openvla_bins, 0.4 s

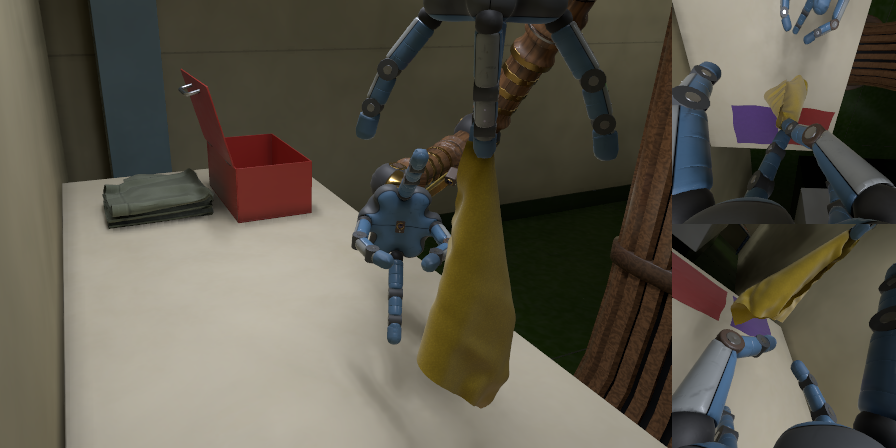R 99 51 794, -2 44 -90, -100 -7 -2, 37, tips 0 -28 179, 146 0 157, 0 28 179, -143 0 160. L 143 -88 565, -1 92 38, 30 -36 88, 0, tips 0 10 182, 115 0 177, -6 -6 181, -116 0 177. Base. Camera 575, 2 -92 -38

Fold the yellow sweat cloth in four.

139 137 107 99 170 137 49 128 128 128 128 128 128 128 128 128 128 128 128 128 128 128 128 128 128 0 128 128 128 128 128 128 128 128 128 128 128 128 128 128 128
